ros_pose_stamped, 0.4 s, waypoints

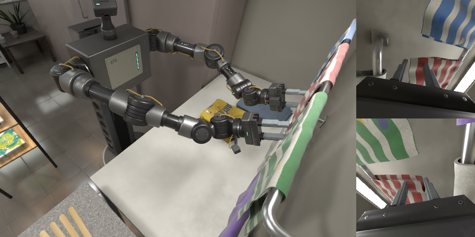R 890 -11 1223, 89 16 43, 42 8 -91, 41. L 901 221 1207, 91 -2 42, -42 1 91, 41. Base. Camera 852 -518 1649, -41 56 -72, 78 62 4
right_pose: {position: {x: 0.8902, y: -0.0115, z: 1.2227}, orientation: {x: -0.411, y: 0.344, z: -0.539, w: 0.650}}
right_gripper: {position: 0.0413}
left_pose: {position: {x: 0.9008, y: 0.2210, z: 1.2072}, orientation: {x: 0.385, y: 0.376, z: 0.587, w: 0.605}}
left_gripper: {position: 0.0410}
base: {forward: 0.0000, left: 0.0000, turn_left: 0.000}

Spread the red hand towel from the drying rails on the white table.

right_pose: {position: {x: 0.8908, y: -0.0107, z: 1.2254}, orientation: {x: -0.406, y: 0.342, z: -0.545, w: 0.649}}
right_gripper: {position: 0.0383}
left_pose: {position: {x: 0.9036, y: 0.2212, z: 1.2109}, orientation: {x: 0.374, y: 0.364, z: 0.595, w: 0.611}}
left_gripper: {position: 0.0380}
